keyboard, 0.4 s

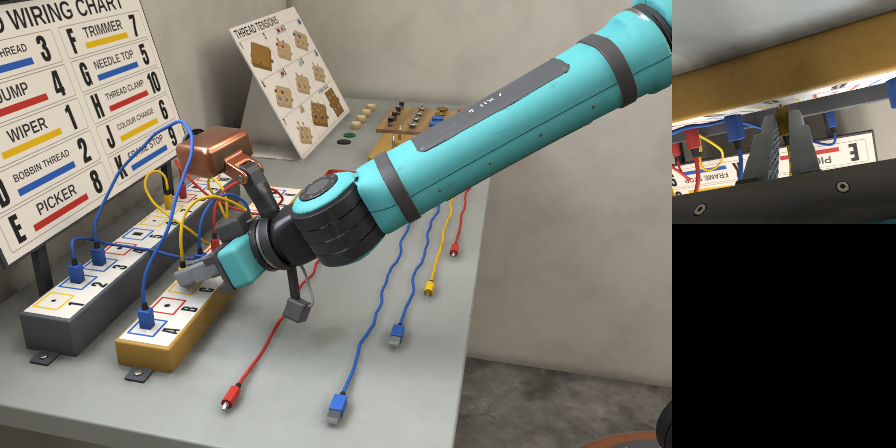R -181 399 736, -83 47 31, -35 0 -94, 11. Base. Camera 455, 0 41 91, 100 0 0

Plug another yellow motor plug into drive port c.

> r3 x11
